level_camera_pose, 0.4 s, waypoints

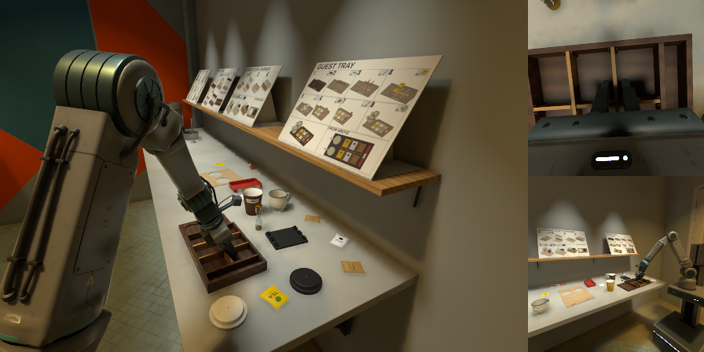R -90 486 616, 36 91 21, 50 1 -87, 18. Base. Camera 1264, 1 37 93, 100 -2 0
R478622404536591521550501413018 B500500500

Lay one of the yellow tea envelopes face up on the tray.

R478614404536591521548501412018
